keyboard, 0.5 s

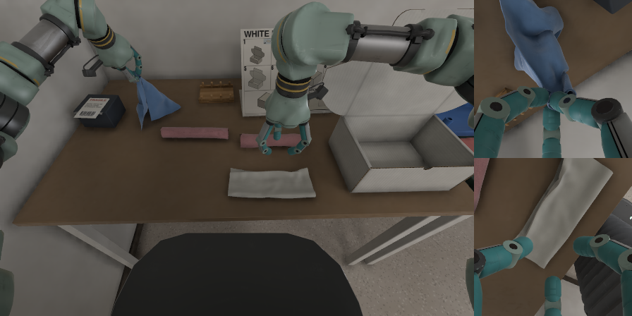R 101 365 345, 0 100 0, 0 0 -100, 46, tips 0 -31 147, 27 15 146, -27 15 146. L -332 341 635, 0 87 49, -99 -6 11, 5, tips 0 5 145, 10 -7 147, -11 -8 147. Base. Head 0 50. Camera 534, 0 77 64, 100 0 0

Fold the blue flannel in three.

L> a1 r2 x5
